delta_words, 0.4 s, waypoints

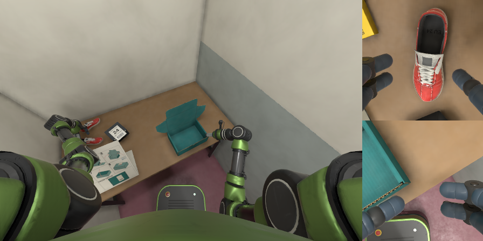R 229 748 367, 2 91 42, 100 -2 1, 35, tips 0 -27 129, 12 25 131, -12 25 131. L -688 813 378, 3 98 -21, -13 21 97, 67, tips 0 43 146, 12 -41 147, -12 -41 147. Base. Head 0 57. Camera 892, 0 84 54, 100 0 0

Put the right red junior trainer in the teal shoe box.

R right 0 tipaway 0 open 1t500499500i500500500m500500500 L right 1 down 44 away 1 ccw 1 close 15t500492500i500508500m500508500 B500500500
